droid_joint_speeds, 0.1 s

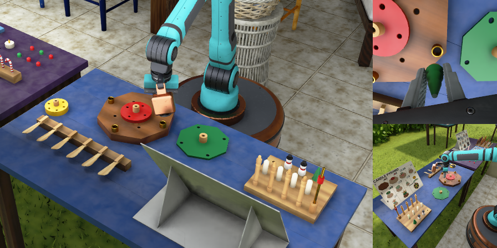R joints -10 7 98 0 75 -24, 715 117 121, 0 1 -100, -56 83 1, 26. Camera 1942 957 1230, -67 -40 -62, -54 84 5

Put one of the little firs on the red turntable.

[0.37, 0.06, 0.05, 0.01, -0.13, -0.21, 0.99]
